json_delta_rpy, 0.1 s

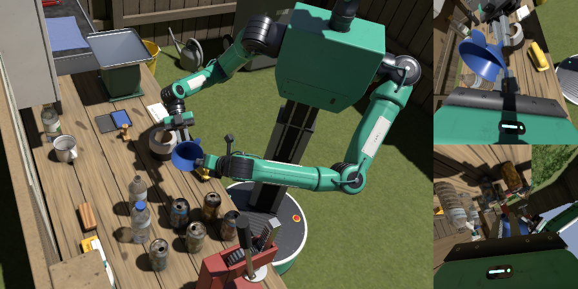R 378 -391 221, 69 54 -48, -48 84 26, 16. L 445 -310 240, -38 -70 -61, -46 71 -52, 7. Camera 1306 -132 1259, -68 -11 -72, -29 95 14

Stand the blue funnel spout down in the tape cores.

{"right": {"position": {"x": -0.3, "y": -0.3, "z": 0.5}, "grip": 0.50}, "left": {"grip": 0.00}}
